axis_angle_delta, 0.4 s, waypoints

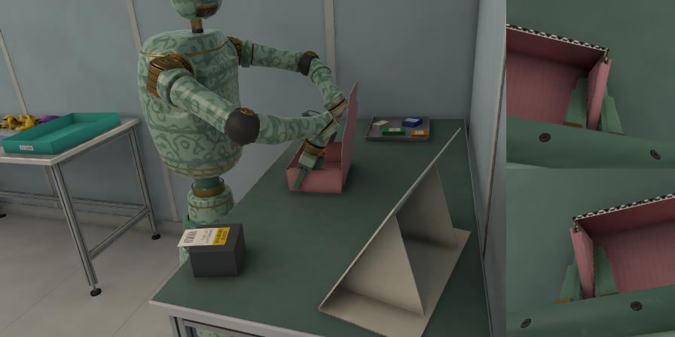R 392 -129 29, -43 -1 -90, -1 100 0, 9. L 390 116 30, -44 0 -90, -1 100 0, 9. Base. Camera 726 -1304 595, -35 86 -38, 94 33 -12

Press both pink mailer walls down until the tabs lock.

right position: 0.0 0.0 -1.2; rotation: -0.40 0.88 0.25 2.0; gripper: 0.9
left position: 0.0 0.0 -1.3; rotation: 0.08 0.94 0.32 1.5; gripper: 0.9
base: 0.0 0.0 0.0
